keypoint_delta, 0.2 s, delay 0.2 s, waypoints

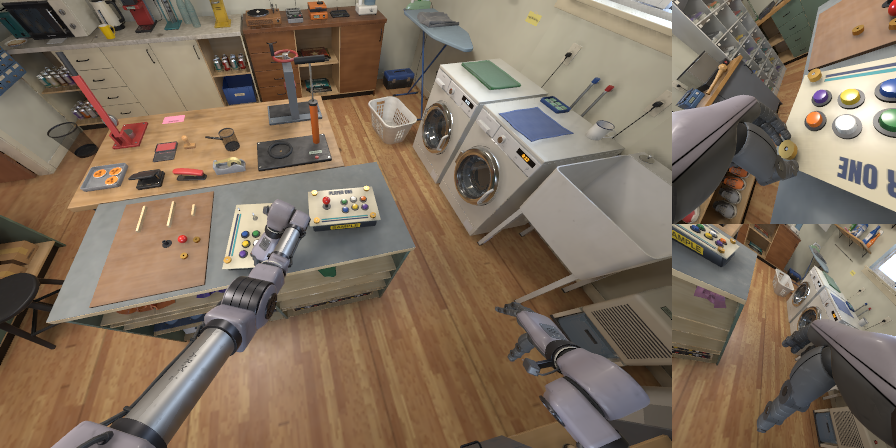R 459 661 81, 0 100 0, 20 0 98, 96, tips 15 -12 123, 26 105 124, 5 106 125, -16 106 122, -40 102 103. L -258 782 353, -1 100 0, 66 0 75, 31, tips 15 -23 124, 23 -70 125, 5 -70 126, -11 -40 66, -27 -38 59. Base. Head 11 57. Camera 855, 0 84 54, 100 0 0

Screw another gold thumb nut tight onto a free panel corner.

R500500499 L499499502498500491506501509t500496500i500503501m500507500r500500500l500500499 B500500500 E499500
